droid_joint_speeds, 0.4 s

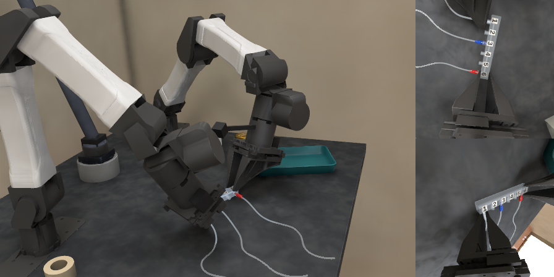R joints 9 -1 137 22 68 47, 328 -164 20, 29 42 -86, 47 71 51, 6. L joints 38 47 62 70 69 93, 369 -69 41, -21 -28 -94, -82 57 1, 17. Camera 593 -820 447, -32 88 -36, 95 31 -7

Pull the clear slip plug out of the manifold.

[0.01, 0.00, -0.05, 0.08, 0.00, 0.03, 1.00, 0.00, 0.00, -0.04, 0.06, 0.00, -0.05, 0.91]
